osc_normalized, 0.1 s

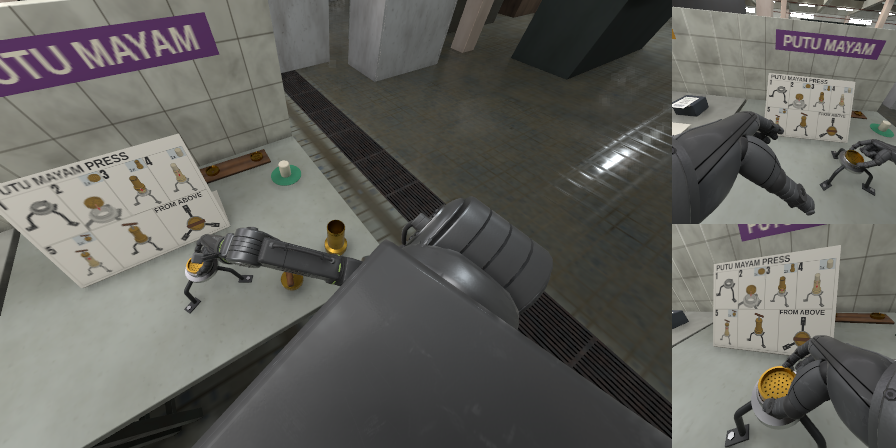R 515 3 114, 24 68 -69, 94 -34 0, 29, tips 13 11 105, 12 68 105, 5 38 53, -9 36 47, -19 35 43. L 442 272 281, 6 -71 -71, -100 -9 1, 81, tips 13 10 103, 18 -89 104, 3 -90 105, -11 -90 102, -24 -88 86. Base. Camera 101 -51 629, 38 -42 -82, -74 -68 0

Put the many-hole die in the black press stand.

[0.000, 0.000, 0.000, 0.000, 0.000, 0.000, 0.60, 0.000, -0.038, 0.000, 0.000, 0.038, 0.000, 0.000, 0.000, 0.000, 0.000, 0.000, 0.000, 0.000, 0.000, 0.000, 0.000, 0.000, 0.000, 0.000, 0.000, 0.000, -1.00, 0.000, 0.000, 0.000, 0.000, 0.000, 0.000, 0.000, 0.000, 0.000, 0.000, 0.000, 0.000, 0.000, 0.000, 0.000, 0.000, 0.000, 0.000]
